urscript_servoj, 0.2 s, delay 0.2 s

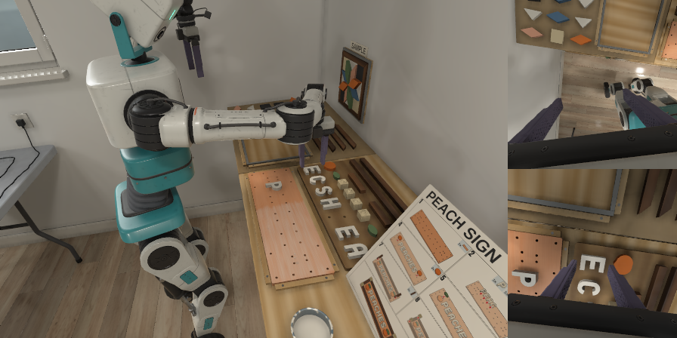R joints 84 23 -94 73 -93 83 -24, 548 -130 44, 0 0 -100, 96 -29 0, 66. L joints 141 77 -101 122 -58 115 -128, 290 340 321, 0 0 -100, 0 -100 0, 128. Torso joints 381. Base. Camera 26 -865 635, 30 77 -56, 91 -42 -8
servoj([1.4661, 0.4043, -1.6345, 1.2672, -1.6311, 1.4414, -0.4110]) # right
rq_move(124) # right
servoj([2.4528, 1.3380, -1.7616, 2.1286, -1.0137, 2.0145, -2.2419]) # left
rq_move(0) # left
set_torso([0.381])
set_base([0.000, 0.000, 0.0000])

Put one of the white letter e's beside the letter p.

servoj([1.4379, 0.3981, -1.6462, 1.2532, -1.6496, 1.4109, -0.4142]) # right
set_base([0.000, 0.000, -0.0002])
